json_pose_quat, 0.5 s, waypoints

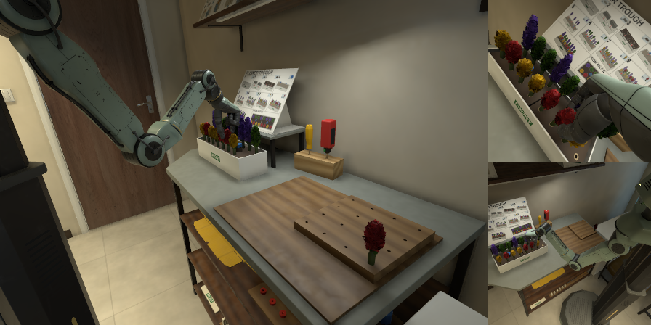R 663 -194 175, 0 0 -100, 92 -38 0, 24, tips 21 26 149, 20 85 150, 8 54 76, -13 52 67. Base. Camera -368 -574 446, 89 27 -35, 27 -96 -8
{"arm": {"position": [0.663, -0.194, 0.175], "rotation": [0.001, -0.832, -0.555, -0.001], "gripper": 0.024, "thumb": [0.021, 0.026, 0.149], "index": [0.020, 0.085, 0.150], "middle": [0.008, 0.054, 0.076], "ring": [-0.013, 0.052, 0.067]}, "base": [0.000, 0.000, 0.000]}

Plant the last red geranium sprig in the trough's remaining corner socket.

{"arm": {"position": [0.640, -0.215, 0.248], "rotation": [-0.001, -0.833, -0.553, -0.002], "gripper": 0.034, "thumb": [0.020, 0.019, 0.149], "index": [0.020, 0.093, 0.150], "middle": [0.008, 0.052, 0.088], "ring": [-0.013, 0.049, 0.078]}, "base": [0.000, 0.000, -0.001]}
